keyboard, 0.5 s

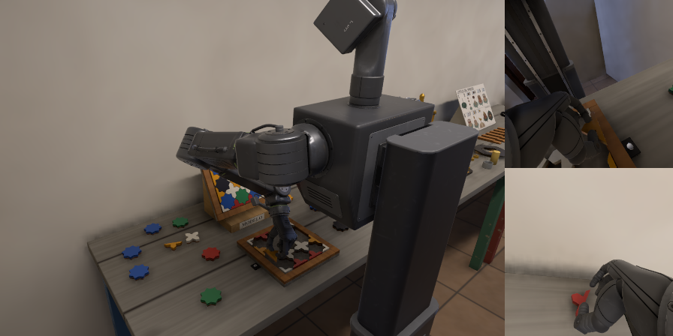R 217 652 1425, -40 91 -8, -20 0 98, 18, tips 14 18 91, 14 61 91, 6 37 62, -8 33 56, -18 33 50. L 66 651 808, -32 91 -24, -60 0 80, 6, tips 15 -25 91, 16 -50 92, 6 -38 52, -9 -36 47, -18 -35 43. Base. Camera 695, 0 41 91, 100 0 0

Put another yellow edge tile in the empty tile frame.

R> a18 f32 w3 e3 L> d2 f24 w3 k1 q3 x6
